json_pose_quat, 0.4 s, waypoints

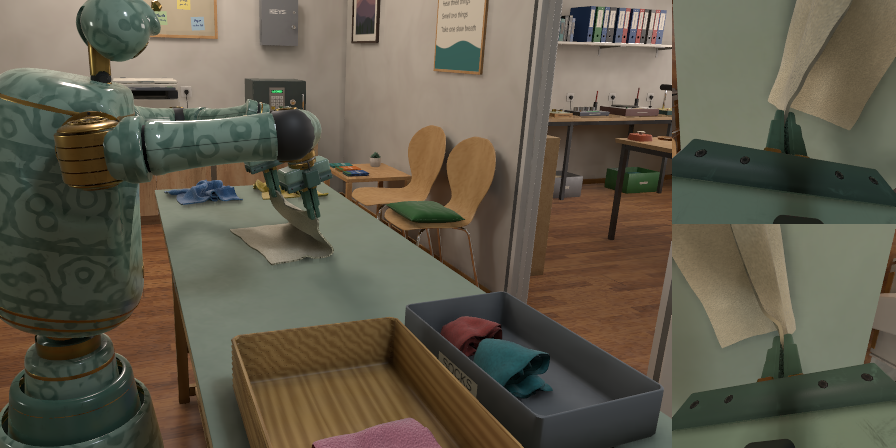R 542 20 108, 25 6 -97, 96 15 25, 3. L 511 273 103, 26 5 -96, -95 -16 -27, 3. Base. Camera 148 -1268 469, 32 91 -28, 95 -32 2
{"right": {"position": [0.542, 0.020, 0.108], "rotation": [0.074, 0.644, 0.754, 0.106], "gripper": 0.003}, "left": {"position": [0.511, 0.273, 0.103], "rotation": [0.103, -0.757, 0.639, -0.086], "gripper": 0.003}, "base": [0.000, 0.000, 0.000]}

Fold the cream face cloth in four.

{"right": {"position": [0.510, 0.014, 0.095], "rotation": [0.074, 0.641, 0.756, 0.108], "gripper": 0.000}, "left": {"position": [0.480, 0.268, 0.090], "rotation": [0.106, -0.757, 0.639, -0.088], "gripper": 0.001}}
